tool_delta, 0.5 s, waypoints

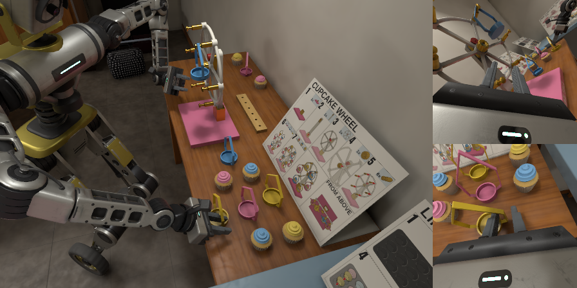R 21 728 426, 76 61 22, 28 0 -96, 27. L -119 612 960, 58 -33 -74, -23 81 -54, 32. Base. Camera 768, 0 70 72, 100 0 0

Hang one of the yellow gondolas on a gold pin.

R500500500500500499473 L500500500 B500500500
